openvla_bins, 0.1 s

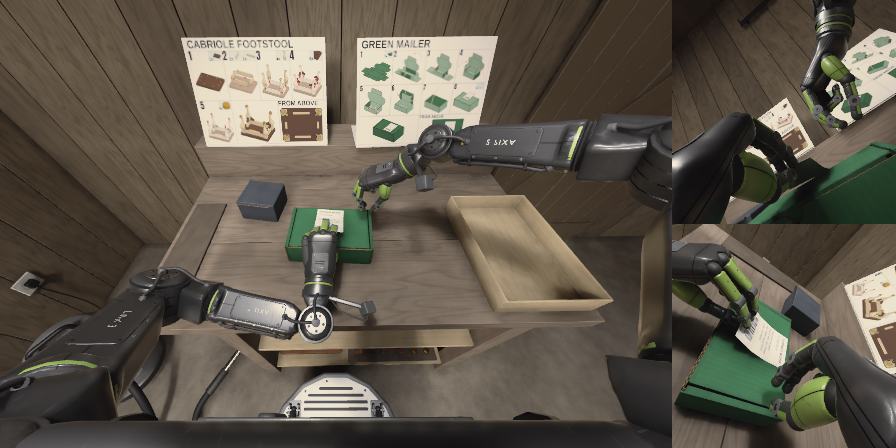R 87 -47 595, -7 64 77, -97 -24 11, 11, tips 15 34 125, 24 59 126, 6 60 125, -10 40 66, -22 39 59. L -15 17 564, 4 -42 91, -2 91 42, 0, tips 15 -40 123, 24 -52 124, 6 -53 124, -10 -42 58, -21 -41 52. Base. Head 0 49. Camera 1404, 0 -66 -75

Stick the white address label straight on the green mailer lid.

113 129 130 128 128 128 27 128 128 128 128 128 128 128 128 128 128 128 128 128 128 128 128 128 128 128 128 128 0 128 128 128 128 128 128 128 128 128 128 128 128 128 128 128 128 128 128 128 128
